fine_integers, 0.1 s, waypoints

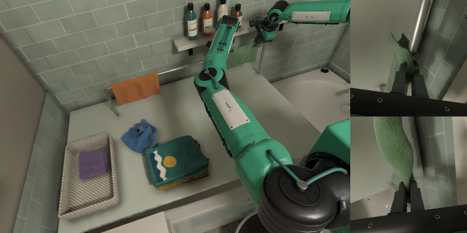R 862 -193 228, 43 9 -90, 90 -5 43, 7. L 867 0 224, 42 -10 -90, 91 4 42, 10. Base. Camera 4 440 820, 66 -10 -74, -29 -95 -13
86172,-19264,22765,20395,19844,5547,703,86684,8,22398,19278,19571,3249,1026,0,0,0

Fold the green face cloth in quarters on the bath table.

85981,-19206,23365,20447,19929,5575,660,86435,-126,22998,19250,19650,3221,433,3,-19,-6
